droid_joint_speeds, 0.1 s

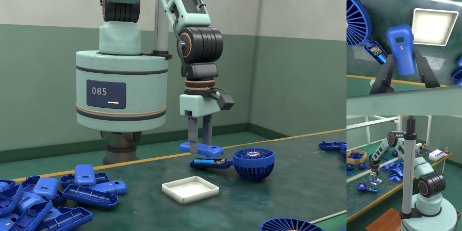R joints -29 62 11 79 -13 36 -20, 554 399 817, 3 8 -100, 90 -43 -1, 39. Torso joints 185. Camera 1339 515 1077, -95 -22 -22, -24 97 5

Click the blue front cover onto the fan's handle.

[-0.02, -0.12, 0.12, 0.52, -0.18, -0.46, -0.26, 0.59, 0.000]
